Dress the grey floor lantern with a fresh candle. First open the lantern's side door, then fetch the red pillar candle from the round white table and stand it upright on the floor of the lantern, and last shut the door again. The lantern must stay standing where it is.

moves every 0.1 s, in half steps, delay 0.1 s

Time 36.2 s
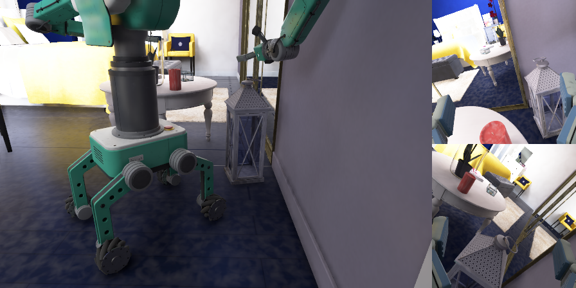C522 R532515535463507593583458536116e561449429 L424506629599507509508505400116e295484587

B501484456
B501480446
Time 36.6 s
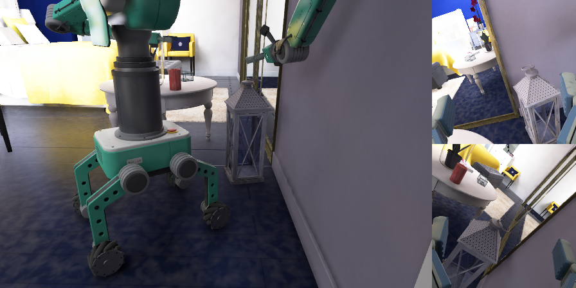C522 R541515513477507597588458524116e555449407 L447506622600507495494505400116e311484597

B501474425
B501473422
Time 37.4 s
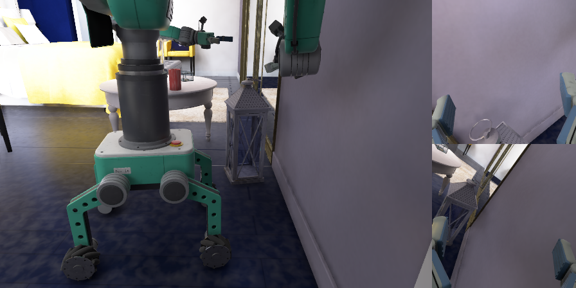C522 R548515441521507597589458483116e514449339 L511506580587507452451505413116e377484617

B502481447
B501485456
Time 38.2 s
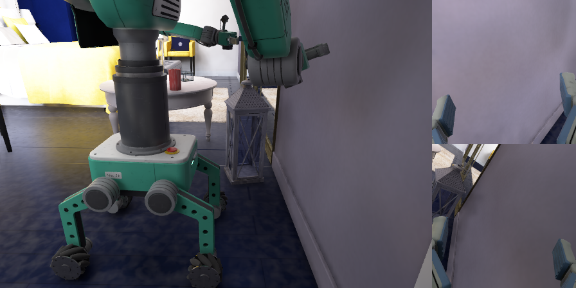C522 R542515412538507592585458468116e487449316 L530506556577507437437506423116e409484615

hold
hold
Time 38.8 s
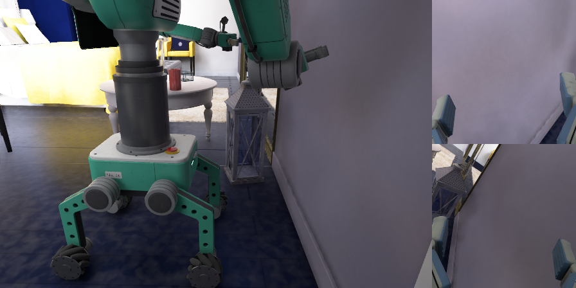C522 R542517413538507592585458468116e487450316 L529508556577507437437505423116e409485615

R500534500e500540500 L500534500e502540500
R500524498e500528500 L498524500e502528502
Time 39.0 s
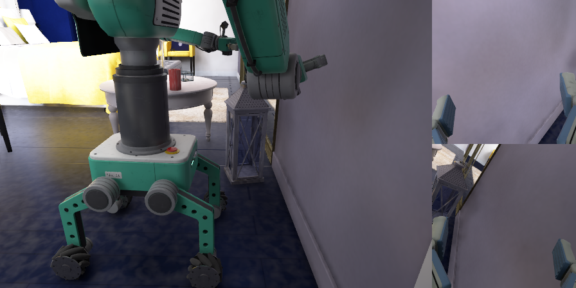C522 R542522413538507592585458468116e487455316 L530512556578507437437505423116e409489615

hold
R498498500 L498498498
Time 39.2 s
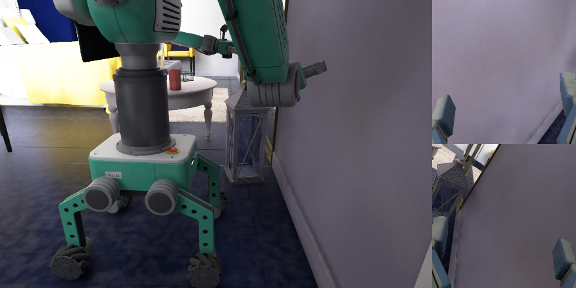C522 R542524413538507592585458468116e487458316 L529515557578507437437505423116e409493615

hold
hold
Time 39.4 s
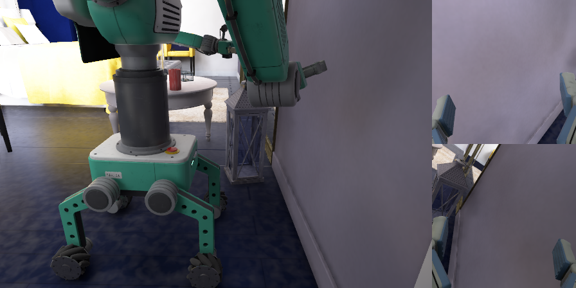C522 R542524413538507592585458468116e487458316 L529515556577507437437505423116e409493616

hold
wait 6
L496512497508502499500
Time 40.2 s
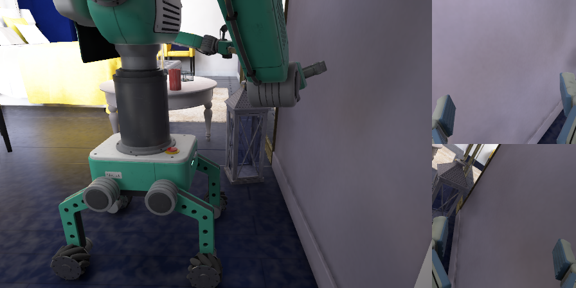C522 R542524413538507592585458468116e487458316 L529515556577507437437505423116e409493616

L495530493518504499500
L494548489530506501500
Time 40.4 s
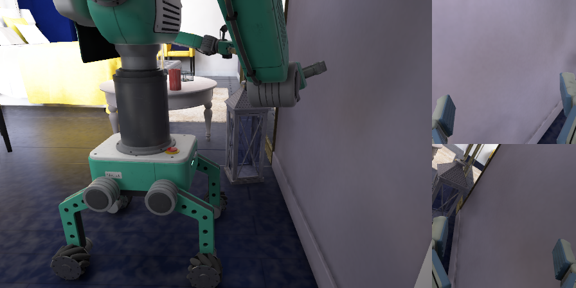C522 R542524413538507592585458468116e487458316 L529516556577508437436507423116e409492616

L492562489538506500500
L488578486547508499500
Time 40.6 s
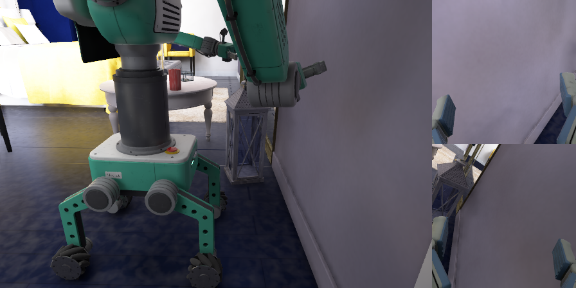C522 R542524413538507592585458468116e487458316 L529521555576515437435515426116e411490617

L486586486553510500493
L484588487555512499500
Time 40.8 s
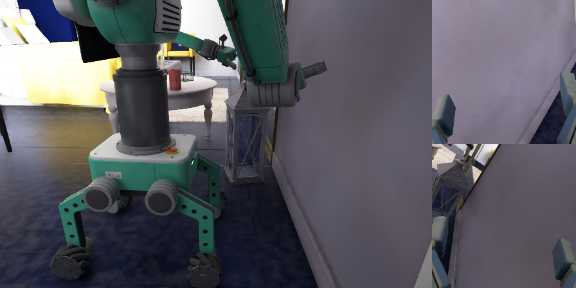C522 R542524413538507592585458468116e487458316 L528530554574525438433527431116e415487620

L482586489555514499485
L481586491553514496500
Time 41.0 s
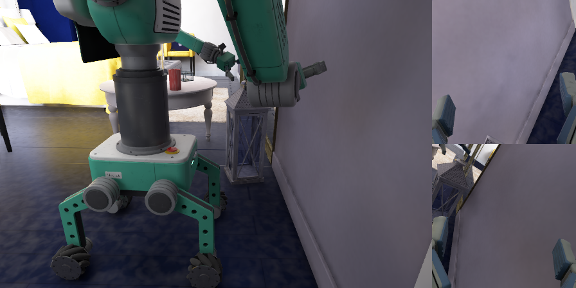C522 R542524413538507592585458468116e487458316 L526539552572537441430541441116e421483623

L481586491553516496484
L481586495553516496500
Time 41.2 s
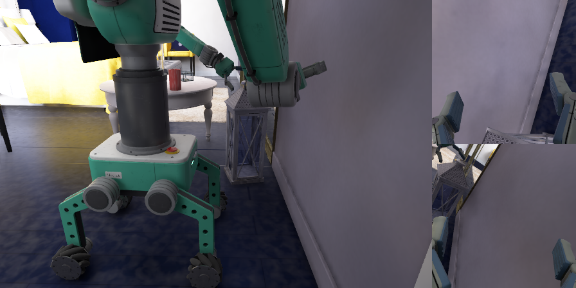C522 R542524413538507592585458468116e487458316 L524549551569547445428552454101e429480625

L480586497553518496492
L481586503553520496500
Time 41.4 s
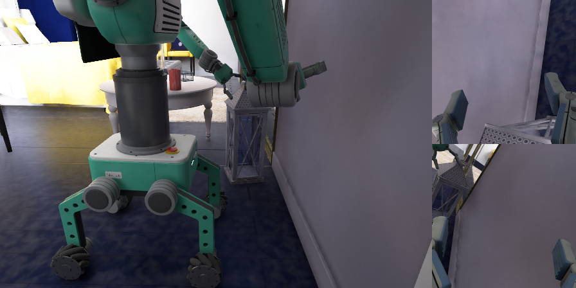C522 R542524413538507592585458468116e487458316 L522558551567556451427561469093e439478627

L481584505551522496493
L481578507551522498500
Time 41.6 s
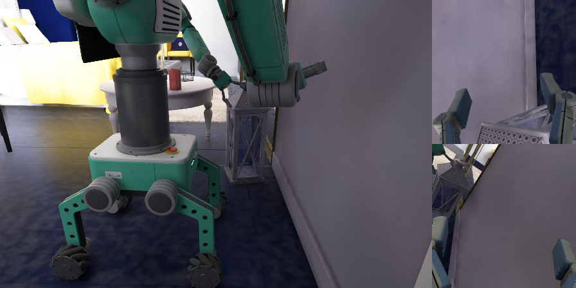C522 R542524413538507592585458468116e487458316 L521568551565563458427567487085e452477627

L480574511551522498493
L482568513553522500500e599522473
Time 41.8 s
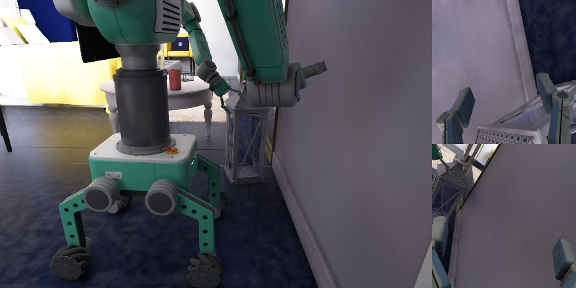C522 R542524413538507592585458468116e487458316 L519576552563569465427569506078e463478626

L484562514553522500492e599528465
L484558514550522502500
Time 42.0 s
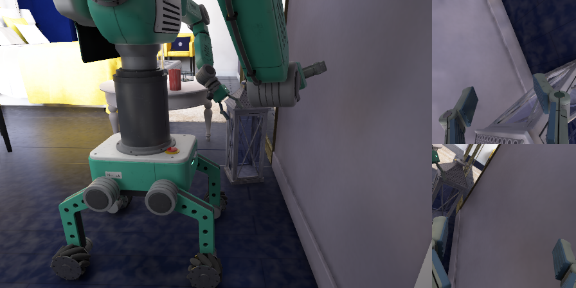C522 R542524413538507592585458468116e487458316 L517584553561575473429566525071e474480623

L486554514550524504493
L488548514550524504500
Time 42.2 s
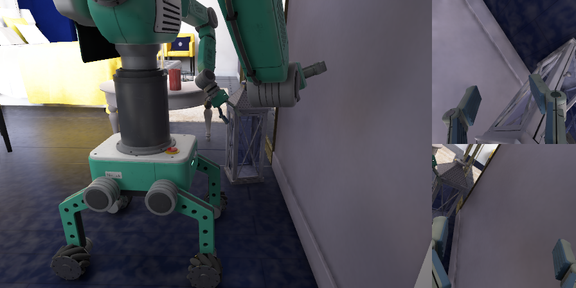C522 R542524413538507592585458468116e487458316 L515591555559579483432560543063e484484619

L487546516550524504493
L487542518552522506500
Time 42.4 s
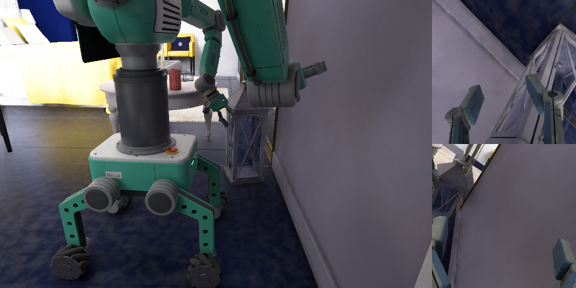C522 R542524413538507592585458468116e487458316 L514596556556582492436549559056e494487614

L487540518552522506493
L489538517550522506500
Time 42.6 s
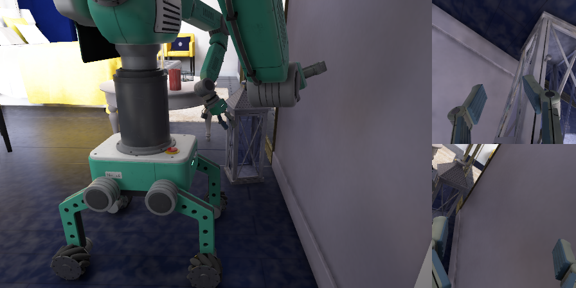C522 R542524413538507592585458468116e487458316 L513601558555584503441536572049e502491607

L487538518550522506494
L487536518550522506500e541552432
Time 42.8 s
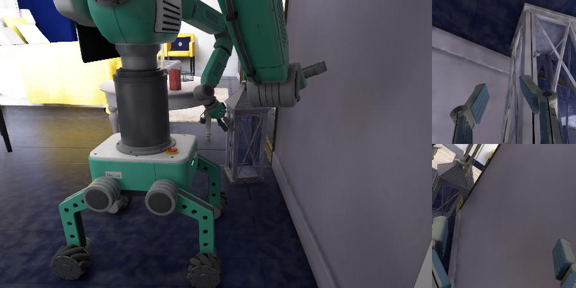C522 R542524413538507592585458468116e487458316 L511606560554583514447520583042e509496600

L489536518552522506500e531556430
L489536518552522506500e524560429
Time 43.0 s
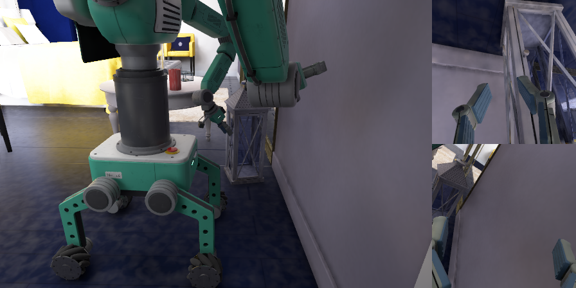C522 R542524413538507592585458468116e487458316 L510610562554581524455504589036e513501592

L489534517550522506500
L488534514550522506500
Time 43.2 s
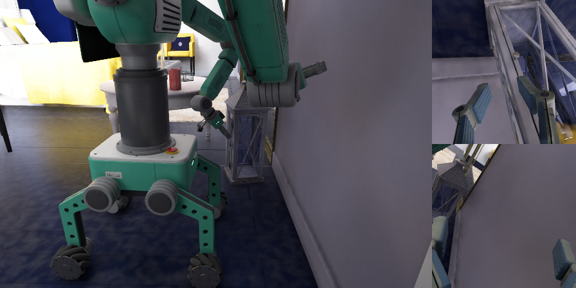C522 R542524413538507592585458468116e487458316 L509614564555576535463485592036e516507585

L490532513548520504497
L490528513542518505500
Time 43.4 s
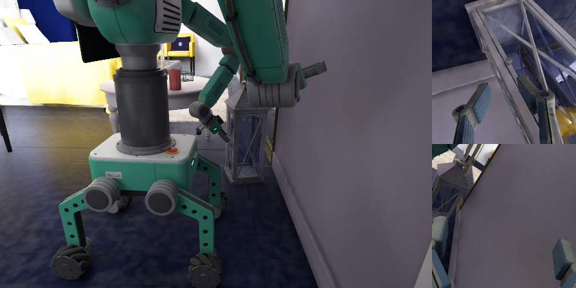C522 R542524413538507592585458468116e487458316 L508618566556570543471468590036e517514577

L492522511534514503500
L493514507524510502500
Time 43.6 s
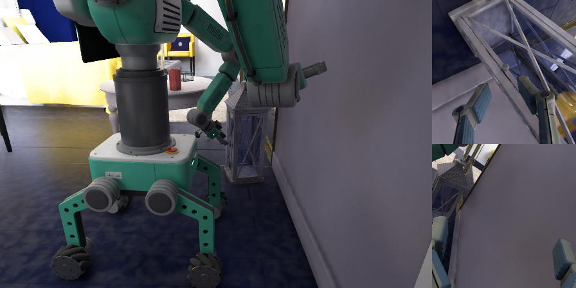C522 R542524413538507592585458468116e487458316 L507622567559564550478453586036e517520571

L495508505514506502500
L497502504506504501500
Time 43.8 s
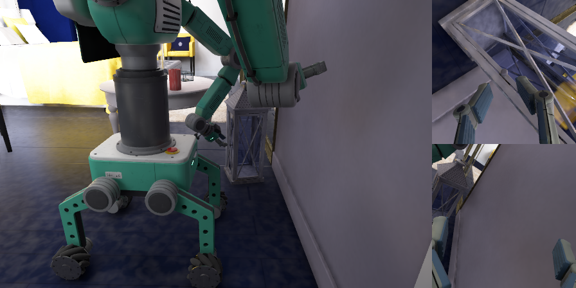C522 R542524413538507592585458468116e487458316 L506624568560559553482445582033e516524567

hold
hold
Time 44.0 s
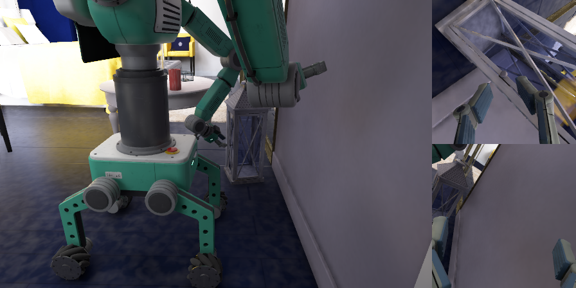C522 R542524413538507592585458468116e487458316 L506624569561558554483443580033e515525566

hold
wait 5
L514512514500498500500
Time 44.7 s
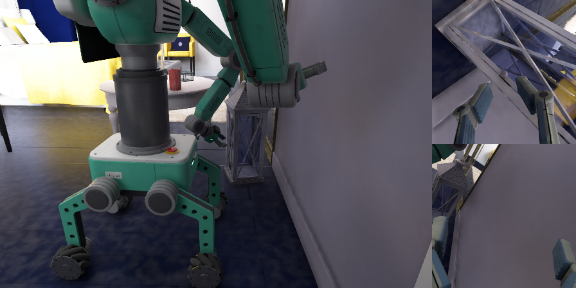C522 R542524413538507592585458468116e487458316 L506624568561558554483443580033e515525566

L526526526502498500497
L528528529
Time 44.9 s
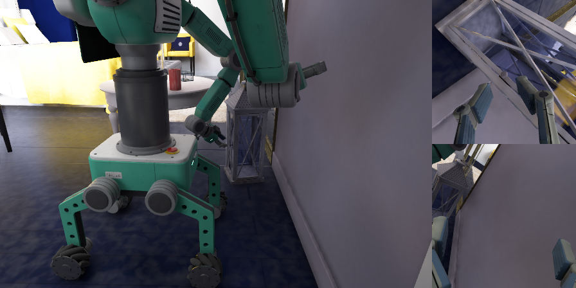C522 R542524413538507592585458468116e487458316 L507625569561558554483443580033e515525566

L523522524
L517518519
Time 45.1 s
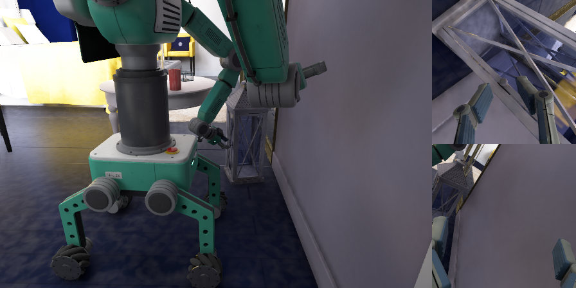C522 R542524413538507592585458468116e487458316 L510629573561557555483442580033e515525566

L514514514
L507506507
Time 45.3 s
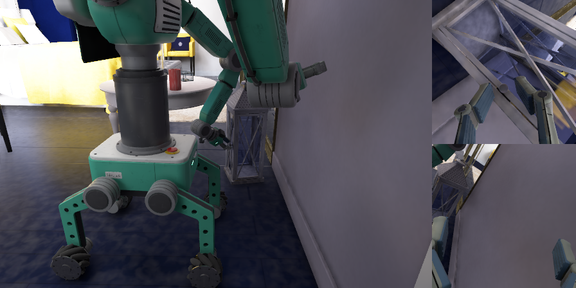C522 R542524413538507592585458468116e487458316 L513631575561557555483442580030e514526566

hold
L500498502
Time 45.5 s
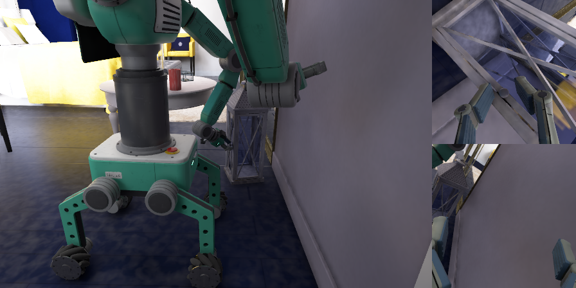C522 R542524413538507592585458468116e487458316 L514632576561557555483442580030e514526566

L500498502498500500476
hold
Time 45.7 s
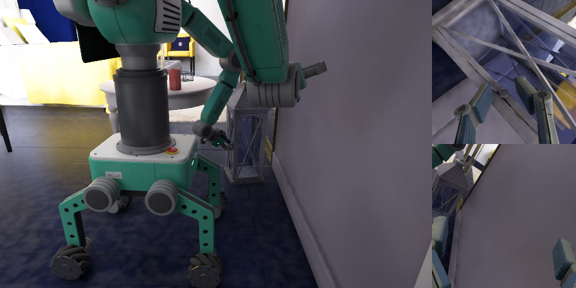C522 R542524413538507592585458468116e487458316 L514632576560558555483442580030e514526567

hold
hold
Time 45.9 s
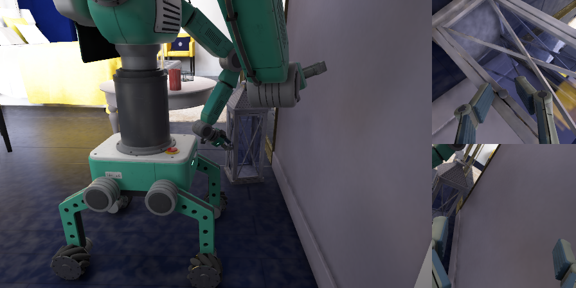C522 R542524413538507592585458468116e487458316 L514632576561558555483443580029e514525567

hold
hold
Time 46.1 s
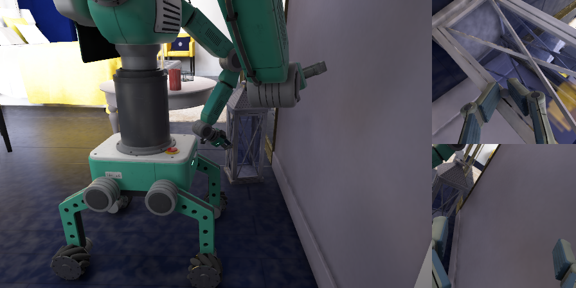C522 R542524413538507592585458468116e487458316 L513632576560558555483443580011e514526567

L494496499500504502500
L482496499499512506500
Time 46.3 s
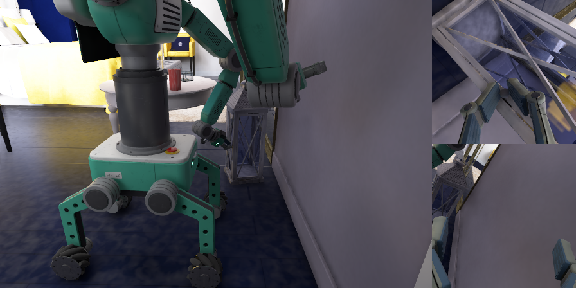C522 R542524413538507592585458468116e487458316 L513632576560558554483443580011e514526567

L467496501500520510500e495500507
L455496501500526512500
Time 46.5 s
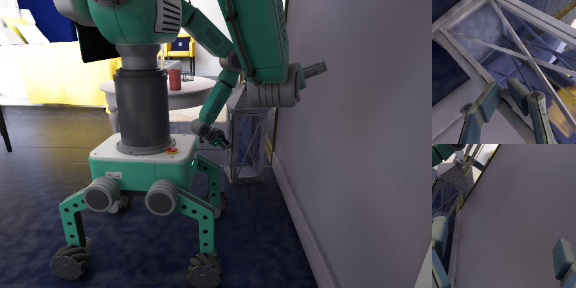C522 R542524413538507592585458468116e487458316 L511632576562560550489443581011e514525567

L448496506502530514500
L450496510501532516500
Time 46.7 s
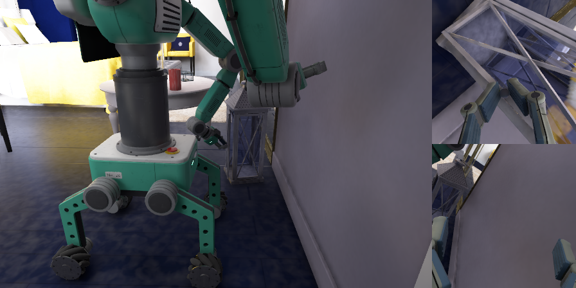C522 R542524413538507592585458468116e487458316 L506632576564563544501442582011e513526568

L451496514503532517500
L450496518505532517500
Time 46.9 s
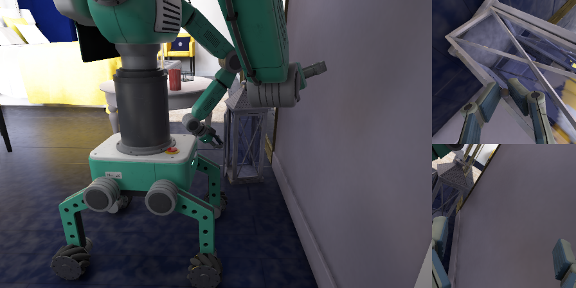C522 R542524413538507592585458468116e487458316 L501632577565567536515443581011e513526568

L452494523506532515500
L455494525508532515500
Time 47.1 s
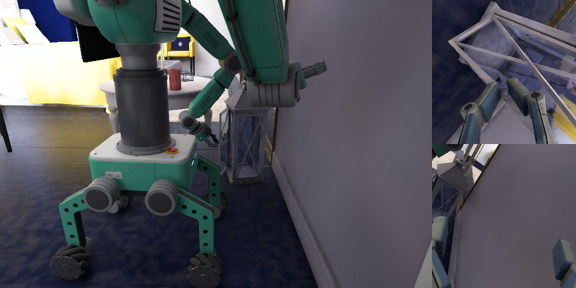C522 R542524413538507592585458468116e487458316 L496632579564571529528442577011e513527567

L457496530510532516500
L458492534510532514500
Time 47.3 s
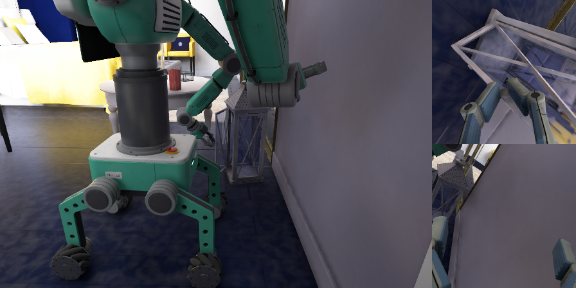C522 R542524413538507592585458468116e487458316 L491632582563574523541442571011e512528567

L462492536510532512500
L465494539512532512500
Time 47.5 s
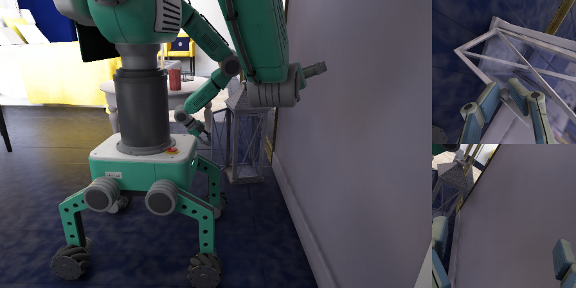C522 R542524413538507592585458468116e487458316 L487631586562576518552442563011e511529567

L467494541513532510500
L471492544515532508500e485514506
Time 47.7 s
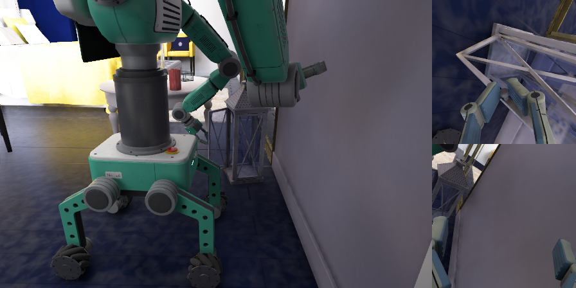C522 R542524413538507592585458468116e487458316 L483631590561578514562443554011e510530567

L475494545515532508500e485514506
L480494547515532508500e485514504
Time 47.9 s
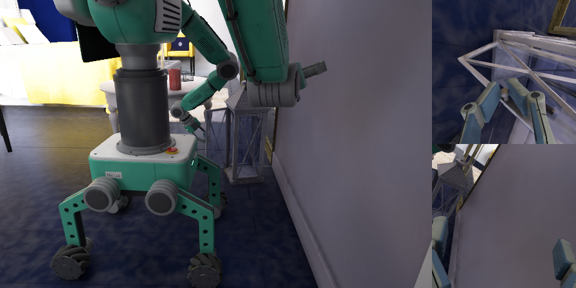C522 R542524413538507592585458468116e487458316 L480631595560580511570442543010e508532567

L484492548515532506500e483514503
L488492549515530505500e483512505
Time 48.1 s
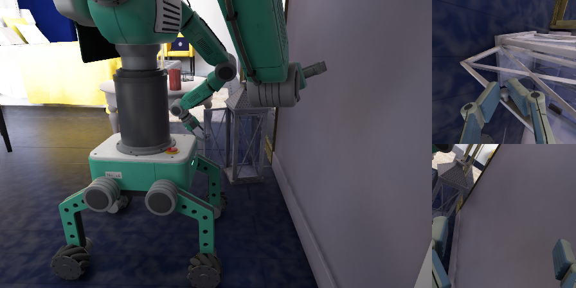C522 R542524413538507592585458468116e487458316 L479631600558581507576443530010e506534567

L491492541514526504500
L493492529512518502500
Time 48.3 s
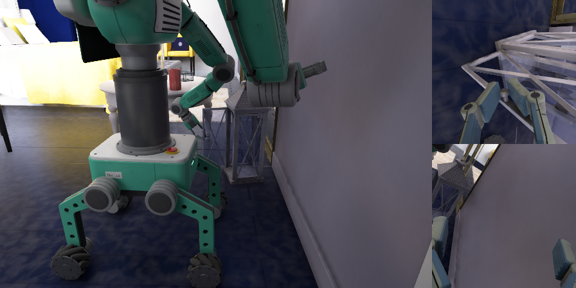C522 R542524413538507592585458468116e487458316 L478631605558582505580443519010e504535568

L495494517508510501500
hold
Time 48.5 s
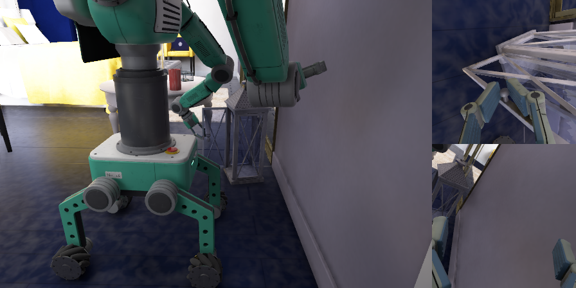C522 R542524413538507592585458468116e487458316 L478631608557582504581443512010e503536568

hold
L498492500
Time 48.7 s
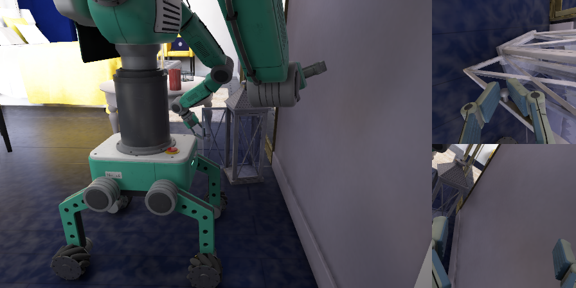C522 R542524413538507592585458468116e487458316 L477631608557582505581443510010e503536568

hold
L498496500498500500519
hold
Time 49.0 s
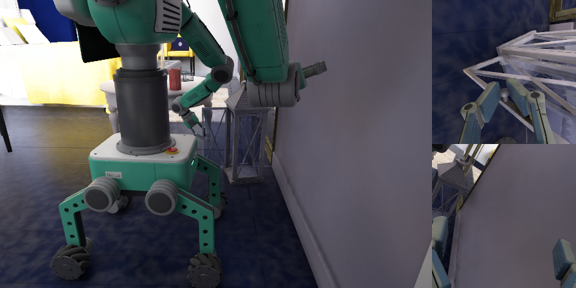C522 R542524413538507592585458468116e487458316 L478631608557582505581443511010e503536568

L498494500500500498500
hold
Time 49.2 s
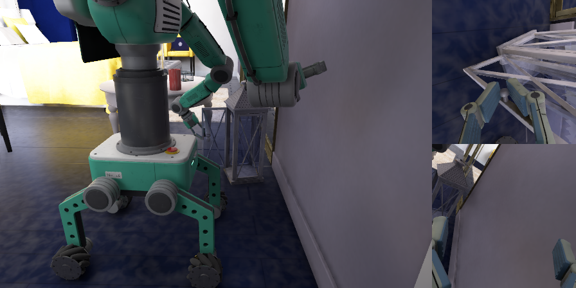C522 R542524413538507592585458468116e487458316 L477631608557582504581443511010e502536568

hold
hold
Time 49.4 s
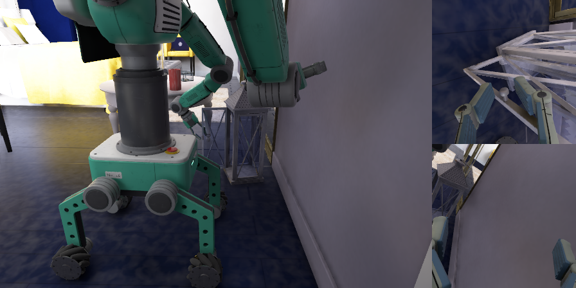C522 R542524413538507592585458468116e487458316 L477631608557582505581442511030e502536568

L492488501
L477468506500498500500
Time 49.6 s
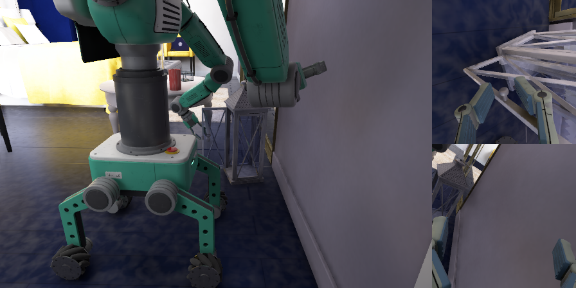C522 R542524413538507592585458468116e487458316 L477631608558582504581442511030e502536568

L461452506498488498500
L454446497495472495503
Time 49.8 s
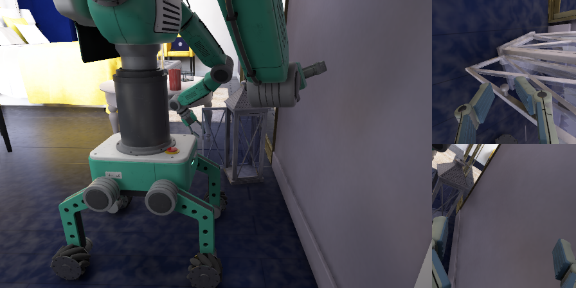C522 R542524413538507592585458468116e487458316 L474627609557582505581442512030e503536569

L451442488493458493500
L456432483491450491500
